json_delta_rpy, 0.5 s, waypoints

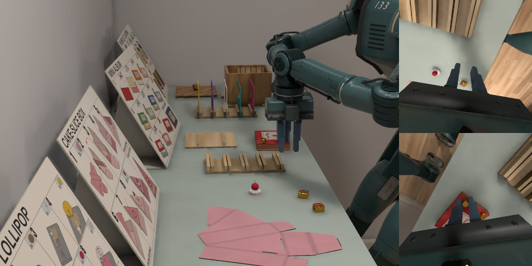R 357 -15 35, 0 0 -100, 66 75 1, 15. L 384 235 90, -1 1 -100, -100 -1 1, 25. Base. Camera 644 1780 597, -3 -96 -29, -100 3 -2

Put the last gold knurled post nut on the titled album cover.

{"right": {"position": {"x": 0.5, "y": 0.2, "z": -2.1}, "rotation": {"roll": -0.4, "pitch": 0.5, "yaw": -67.9}, "grip": 0.08}, "left": {"position": {"x": 0.1, "y": 0.0, "z": 0.0}}, "base": {"forward": -0.2, "left": -0.1, "turn_left": 0.0}}
